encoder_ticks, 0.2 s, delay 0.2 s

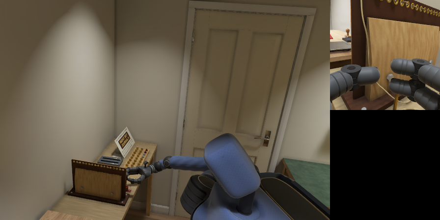R joints 109 138 -121 90 -19 67 140, 282 -868 110, 90 43 0, 43 -90 2, 13, tips 0 -18 159, 15 17 160, -15 17 160. Torso joints 647. Base. Camera 442 475 1073, -26 -91 -33, -97 25 7
3291,3613,672,3070,1836,2805,3641,13,0,-18,159,15,17,160,-15,17,160,647,0,0,2048

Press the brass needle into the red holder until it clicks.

3292,3615,679,3072,1829,2804,3651,13,0,-19,159,15,16,160,-15,17,161,646,0,0,2048
